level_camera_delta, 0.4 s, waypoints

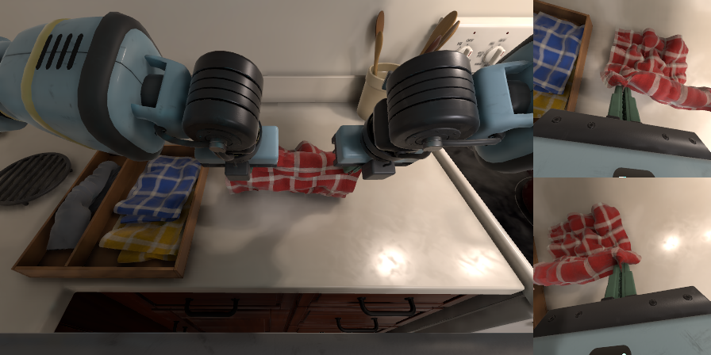R 157 306 297, 0 89 46, 100 0 0, 2. L -40 306 295, 0 89 46, 100 0 0, 3. Base. Head 0 49. Camera 1374, 0 75 66, 100 0 0

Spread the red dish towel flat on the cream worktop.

R500543458481500500498 L500542458481500500503 B500500500 E502501
